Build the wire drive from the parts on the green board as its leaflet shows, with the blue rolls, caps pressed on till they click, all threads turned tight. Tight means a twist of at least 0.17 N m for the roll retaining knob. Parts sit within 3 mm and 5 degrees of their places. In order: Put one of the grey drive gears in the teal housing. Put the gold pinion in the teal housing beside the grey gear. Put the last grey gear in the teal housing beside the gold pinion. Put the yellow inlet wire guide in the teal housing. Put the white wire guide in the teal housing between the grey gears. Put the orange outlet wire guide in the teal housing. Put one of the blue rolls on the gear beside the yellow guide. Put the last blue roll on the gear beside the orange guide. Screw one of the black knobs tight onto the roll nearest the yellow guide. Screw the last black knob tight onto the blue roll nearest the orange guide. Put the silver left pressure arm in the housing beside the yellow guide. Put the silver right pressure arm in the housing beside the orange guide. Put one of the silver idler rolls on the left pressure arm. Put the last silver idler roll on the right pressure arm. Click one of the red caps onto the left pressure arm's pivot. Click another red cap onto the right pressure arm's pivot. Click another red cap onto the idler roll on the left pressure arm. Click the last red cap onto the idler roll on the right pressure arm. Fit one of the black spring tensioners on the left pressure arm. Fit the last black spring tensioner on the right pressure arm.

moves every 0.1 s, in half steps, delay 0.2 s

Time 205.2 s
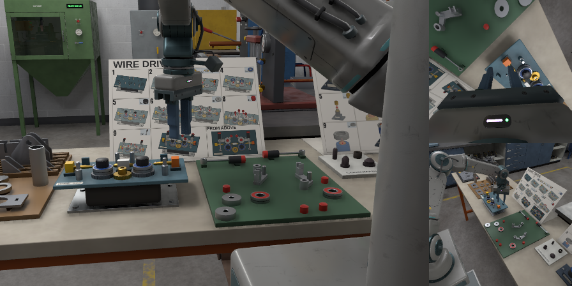C515 R480557472499600500451500413033e491472390

R589530552500424500500
R588532551500426500500
R585536548500428500500e544512560
R579540545500432500500
R567538538500442500500
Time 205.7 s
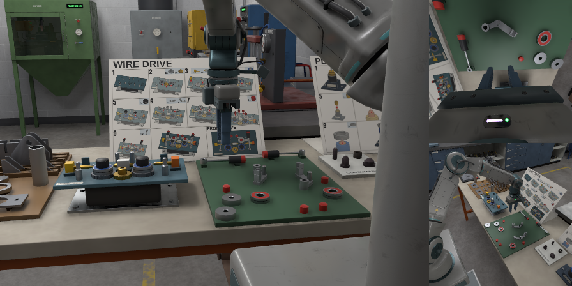C515 R505565487500600500525500403033e504471406

R556534532500452500500
R541528522500466500500
R527522514500478500500
R512514507502488501500
R504508501
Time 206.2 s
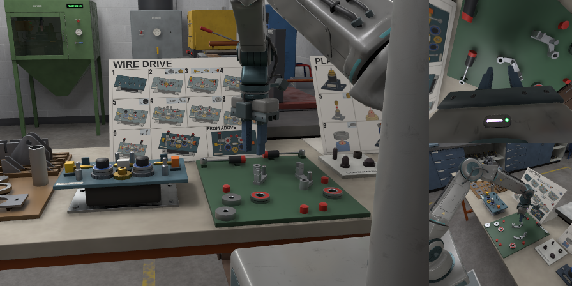C515 R522574496500600500568500426033e514475419

hold
R500502500
hold
hold
hold
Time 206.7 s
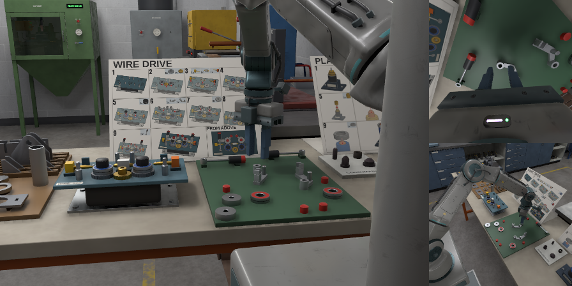C515 R523576497500600500572500430033e515476420

R500508500500502500500
R499518502
R499530502
R500532500
R501528498
R500520500
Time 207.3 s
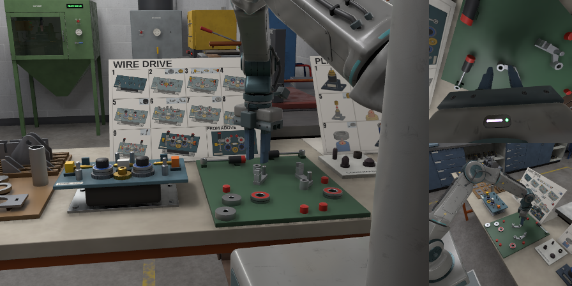C515 R523580498500600500571500429033e515478422

R500510500
R500502500500500500477
hold
hold
hold
